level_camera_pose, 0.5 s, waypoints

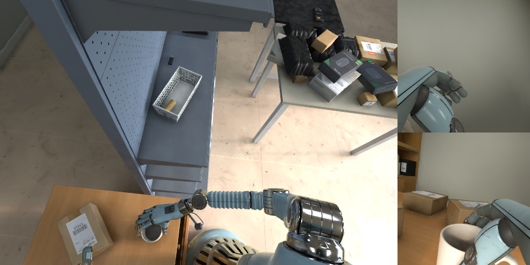R -93 989 36, -17 84 -51, -97 -22 -5, 81, tips 15 40 129, 24 137 128, 6 138 128, -11 134 123, -27 136 107. L -232 494 -40, -27 -17 95, 96 1 28, 108, tips 16 -23 126, 25 -155 127, 7 -155 127, -11 -156 122, -28 -156 103. Camera 1824, 9 89 46, 100 -10 0
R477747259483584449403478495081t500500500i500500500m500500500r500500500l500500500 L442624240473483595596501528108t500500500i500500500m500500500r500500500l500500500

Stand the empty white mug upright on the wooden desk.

R477747259483584449403478495090t500494499i500505500m500505500r500505500l500504500
